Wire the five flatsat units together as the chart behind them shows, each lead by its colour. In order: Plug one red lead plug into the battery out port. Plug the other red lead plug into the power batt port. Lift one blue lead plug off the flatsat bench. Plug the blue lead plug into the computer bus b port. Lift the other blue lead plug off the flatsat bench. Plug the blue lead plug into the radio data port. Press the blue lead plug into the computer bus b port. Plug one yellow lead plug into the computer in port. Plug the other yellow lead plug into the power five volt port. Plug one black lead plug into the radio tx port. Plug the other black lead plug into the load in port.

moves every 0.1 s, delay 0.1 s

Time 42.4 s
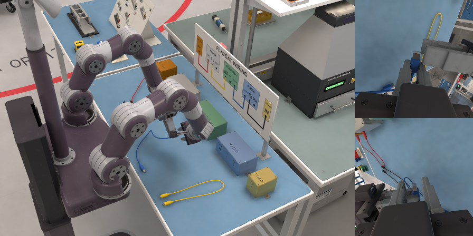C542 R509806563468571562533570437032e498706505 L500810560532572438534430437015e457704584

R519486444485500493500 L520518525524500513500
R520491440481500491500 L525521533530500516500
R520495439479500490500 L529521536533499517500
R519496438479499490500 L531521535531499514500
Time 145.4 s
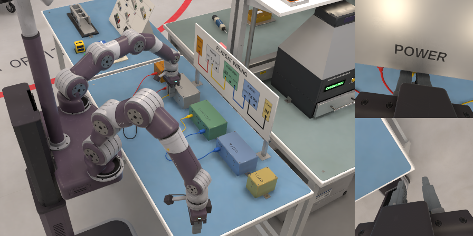C542 R519796442500600500515500401032e479685465 L496830657498600498547499412012e455730623

hold
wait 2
L498500499
L496498498499500501500
L493489498
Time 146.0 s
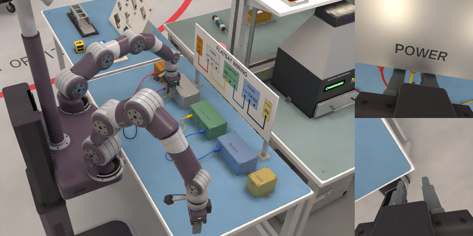C542 R519796442500600500515500401032e479685465 L496830657498600498547499412031e455729623

L491479496
L483470492
L474464487
L466462482
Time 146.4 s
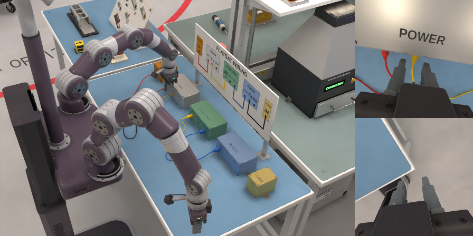C542 R519796442500600500515500401032e479685465 L492823655497600498547499412031e452721622

L461462479
L460464479
L464467482
L472475486
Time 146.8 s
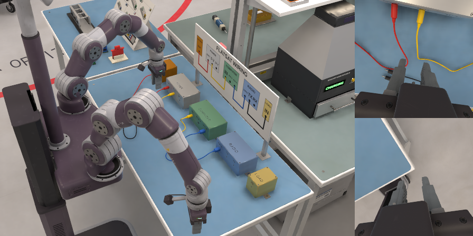C542 R519796442500600500515500401032e479685465 L476807647498600498547499412031e441700615

L482484491
L491493496
L496498499
hold
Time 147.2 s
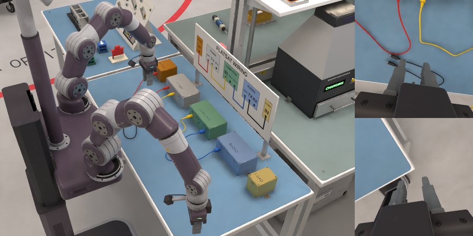C542 R519796442500600500515500401032e479686465 L468799643498600498547499412031e435692611

hold
B501501500
B505509500
B511523500
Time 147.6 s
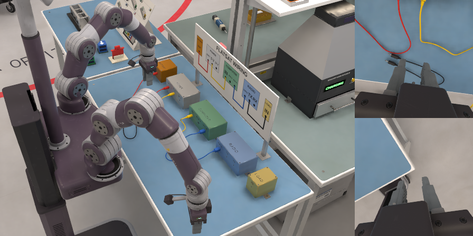C542 R519796442500600500515500401032e479686465 L468799643497600497547499412031e435692611

B517536500
B522545500
B524548500
B522545500
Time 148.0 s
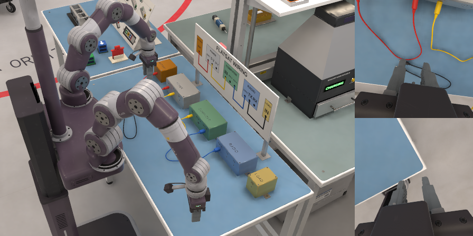C542 R518796457500600500515500401032e479685481 L468799658497600498547499412031e435693627

B517535500
B511522500
hold
hold
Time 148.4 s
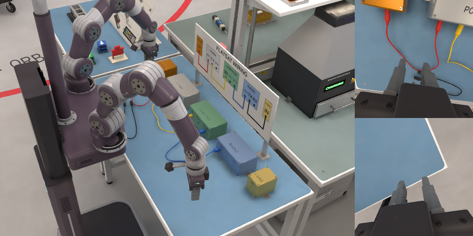C542 R519795476500600499515499401032e479685497 L468800677497600497547498412031e435692643

hold
hold
hold
hold
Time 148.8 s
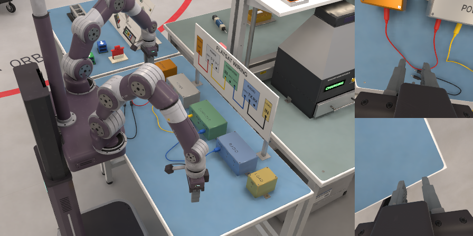C542 R519796474500600500515500401032e479685498 L468799675497600498547499412031e435692643

hold
hold
hold
hold
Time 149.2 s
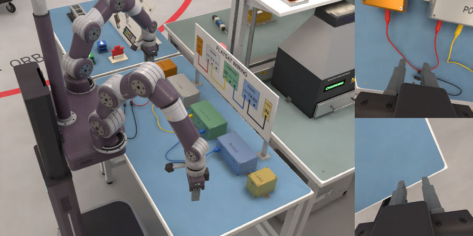C542 R519796475500600500515500401032e479685498 L468799676497600497547499412031e435692643

R497500509500498500500 L490499504500498500500
R494502521500495500503 L479499508500496500500
R489504537500491500500 L462498514500494499500
R485506550500488500500 L448496519501491499500
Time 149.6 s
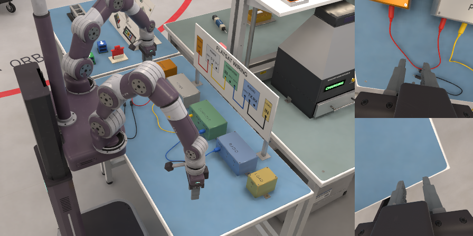C542 R518797479500600500518500402035e479685500 L464799677497600497549499413031e433692644

R482507558500486500500 L439496522501489499500
R482507561501485500503 L436496523501489500500
R481508562501485500500 L436496523501489500500
R479508561501485500500 L437496523501489501500
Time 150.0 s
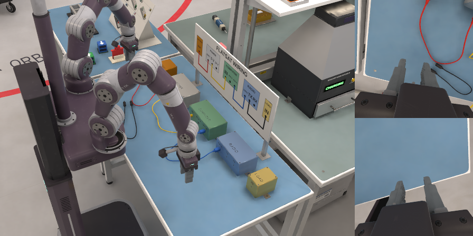C542 R511800502500600499537499407038e477682511 L440798686500600498561499421031e419688647

R475508559501485500500 L438497522501489501500
R471507558502485500503 L442496520501490501500
R468507558502485501500 L455497515501492501500
R467507556502485501500 L471497510501495501500
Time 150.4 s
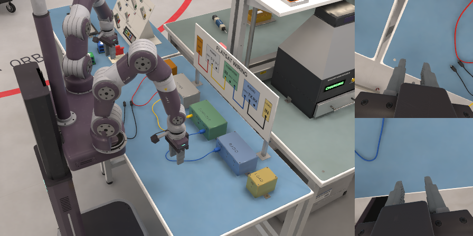C542 R501803527501600498556498417041e474681525 L415797696501600499573499432031e406687651

R468508556502485501500 L486498505
R468508556502485501504
R467508556502485501500
R466507556502484501500
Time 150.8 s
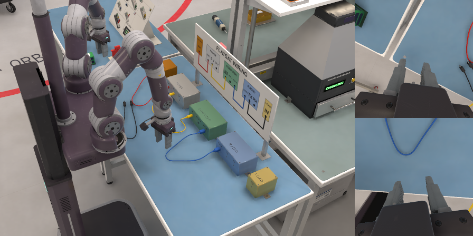C542 R488807551501600498573498432045e470683540 L407796699500600500576499435031e402688652

R466507556502485501500
R466507557502485501503
R466507556502485501500
R466507556502485502500
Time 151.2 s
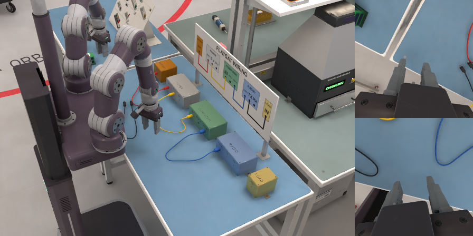C542 R474810575502600498586498450048e462686557 L408796699500600500576500435031e402688652

R466507556501485502500 L500499498
R467507556501484502504
R468507556502484501500
R469507557502485501500
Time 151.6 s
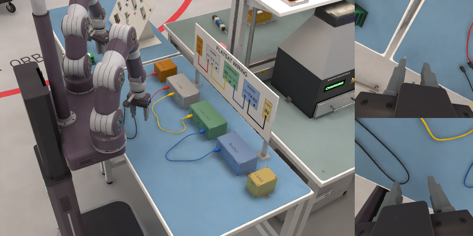C542 R460813599501600498596498471052e452693571 L408796699500600500576500435031e402688652

R470508558501485501500
R471508558501485501503
R472507558502485501500
R473508555502485501500
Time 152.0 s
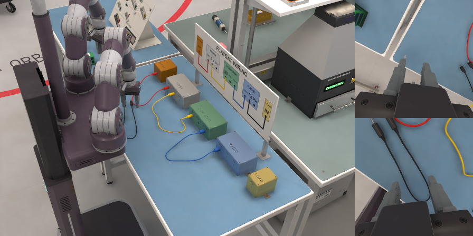C542 R447817623501600498600499492055e444703583 L408796699500600500576500435031e402688652

R477513547501486501500
R482517536501488501500
R490516521502491500500
R495513509502494500500
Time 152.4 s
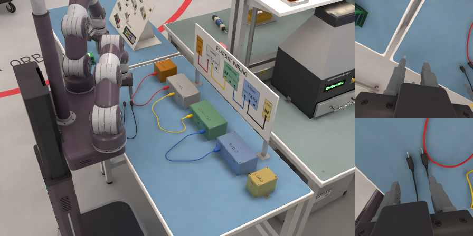C542 R438822643500600498599500512055e439718593 L408797699500600500576500435031e402688652

R499508502
R500502500
hold
hold
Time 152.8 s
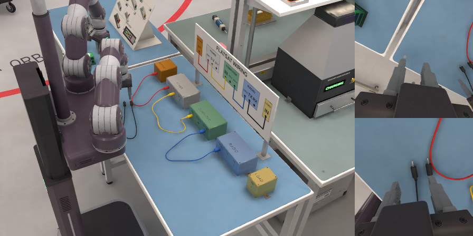C542 R436826646500600500598500518055e438722595 L408796699500600500576500435031e402687652

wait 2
R500499498 L500499498
L500499497
R500500498
hold
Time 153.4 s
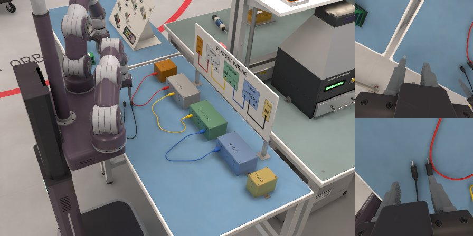C542 R436826646500600500598500518055e438722594 L408797699500600500576500435031e402687652

L500498499
R500500499500500500477
R501509499
R502518499
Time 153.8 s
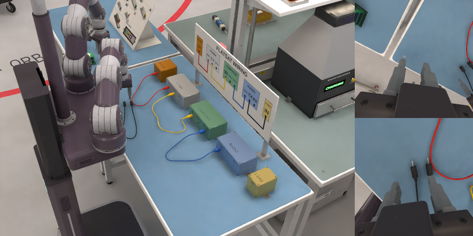C542 R436827646500600500598500518040e438722594 L408796698500600500576500435031e402687652

R502523499
R501523500
R500516499
R499508499
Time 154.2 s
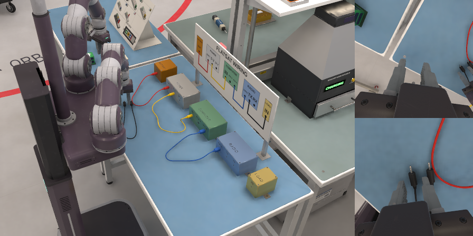C542 R437836646500600499598500518032e438729597 L408796699500600500576500435031e402687652

hold
hold
R500499499
R500499499500500500468
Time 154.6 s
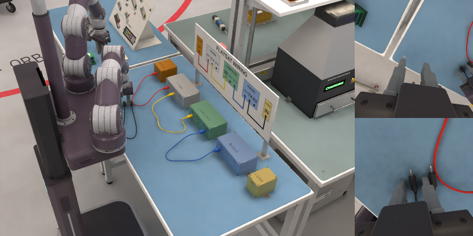C542 R437838646500600500598500518032e438731597 L408796698500600500576500435031e402687652

hold
hold
hold
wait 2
R500494499
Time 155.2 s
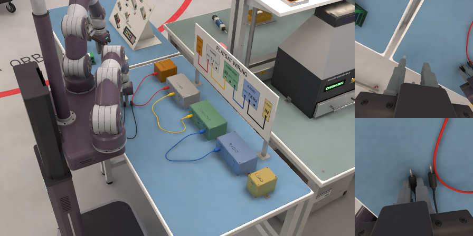C542 R437838646500600500598500518013e438731597 L408796698500600500576500435031e402687652

R500487498500501500500
R501476497500503500500
R505468494500506500500
R515466485500510500500
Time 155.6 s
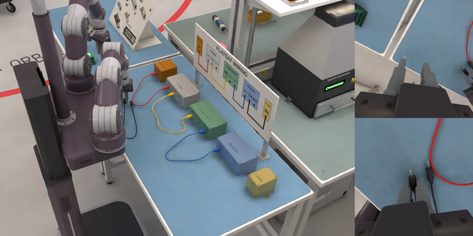C542 R438831646500600500599500515013e439727596 L408796699500600499576500435031e402687652

R526472474500514500500
R538480465499516500500
R545487458499516500500
R548492455499517500500
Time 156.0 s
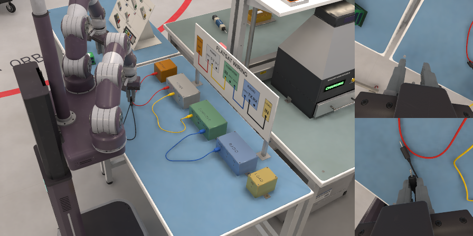C542 R450821634500600501600500494013e445712589 L408796698500600499576500435031e402687652

R549494454499517500500
R550496453499517499500
R549498453499517499500
R548500454499517499500
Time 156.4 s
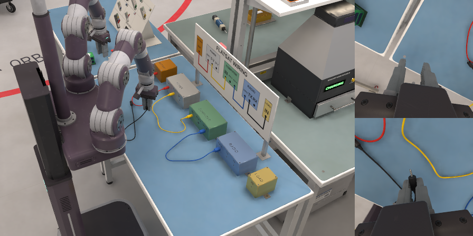C542 R471819615500600501595501470013e458703580 L408796698500600499576500435031e402687652

R549500454499517499500
R549500453499517499500
R549499453499516499500
R549499453499517500500
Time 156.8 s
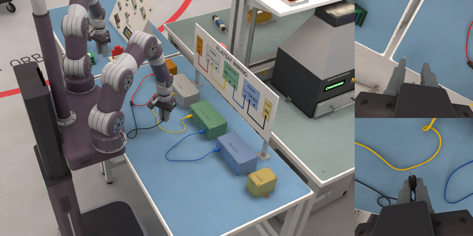C542 R491819597500600501585501448013e471700570 L408796699500600499576500435031e402687652

R549499453499517500500
R549500453499517499500
R549500453499517499500
R548500454499516499500
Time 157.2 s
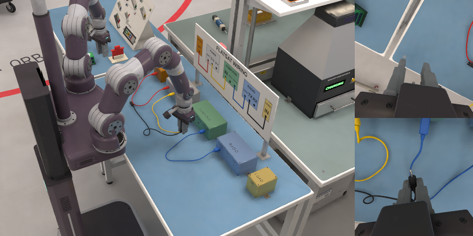C542 R512819578499600501570501428013e485700558 L408796698500600499576500435031e402687652

R548501455499516499500
R543505462499514499500
R537509471499512499500
R526511483499508499500
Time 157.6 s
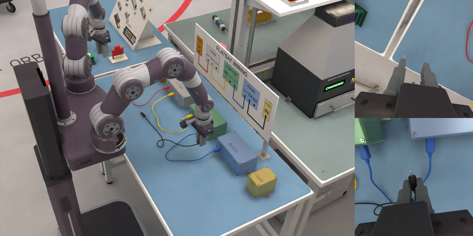C542 R531820561499600501553501415013e496703546 L408796698500600500576500435031e402688652

R515509492499504499500
R506505497500502499500
hold
hold
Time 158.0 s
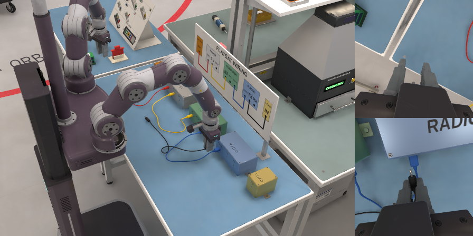C542 R537824559500600500547500412013e501708544 L408796698500600500576500435031e402687652

hold
R503501494
R506504489
R509507482
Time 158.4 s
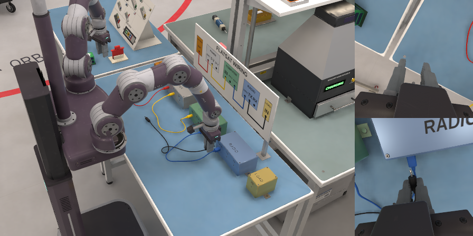C542 R538824557500600500547500412013e501709544 L408796699500600500576500435031e402687652

R512509477
R514509476
R514509478
R513506486
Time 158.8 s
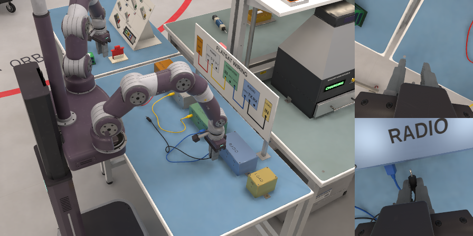C542 R543828548499600501547501412013e505713538 L408796698500600500576500435031e402688652

R511503494
R508500499
R506499501
R502499501500500499500
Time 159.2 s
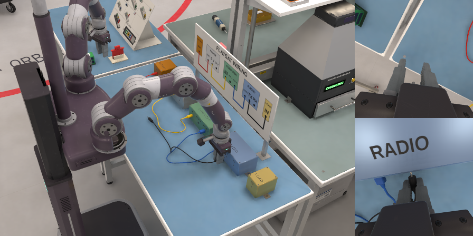C542 R548830546499600500547500412013e508716536 L408796698500600500576500435031e402687652

hold
hold
hold
R501499500
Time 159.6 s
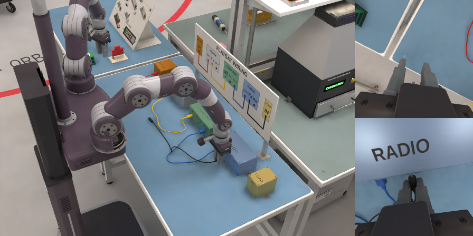C542 R548830547500600500547500412013e508716537 L408796698500600500576500435031e402687652

R503499501
R504499502
R504499502
R504499502
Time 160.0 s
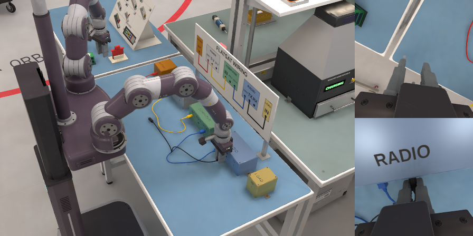C542 R550830547500600500547500412013e508717537 L408796698500600500576500435031e402687652

R505499502
R506498503
R507498503
R508498503
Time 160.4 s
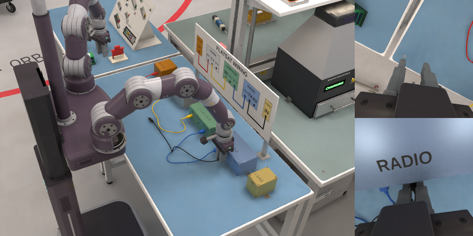C542 R551830548499600500547500412013e509718538 L408796698500600500576500435031e402688652

R508498503
R509498503
R510498504
R512498505
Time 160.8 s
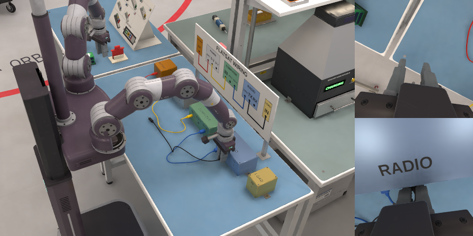C542 R552830549498600499547500412013e509720538 L407796698500600500576500435031e402688652

R512498505
R513498505 L501500500
R515498506
R516498507
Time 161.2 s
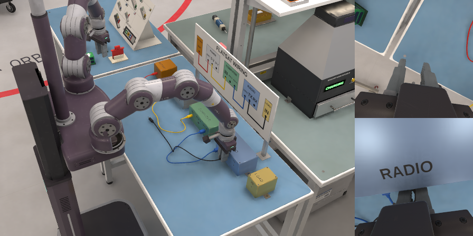C542 R553830549497600499547501412013e510721538 L407796698500600500576500435031e402688652

R503501501500500500500
hold
hold
R503501501
